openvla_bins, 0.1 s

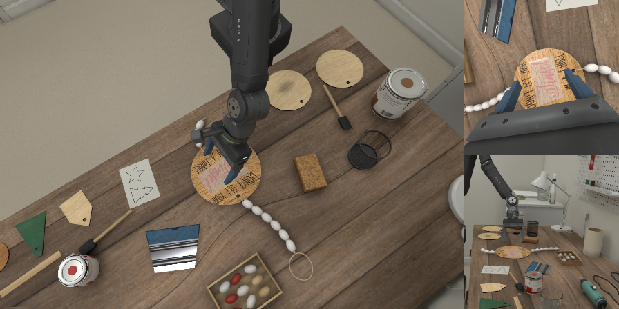R -37 28 775, -32 59 75, -56 -75 35, 90. Camera 811, -5 -37 -93

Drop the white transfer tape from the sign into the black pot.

128 131 133 132 130 129 209
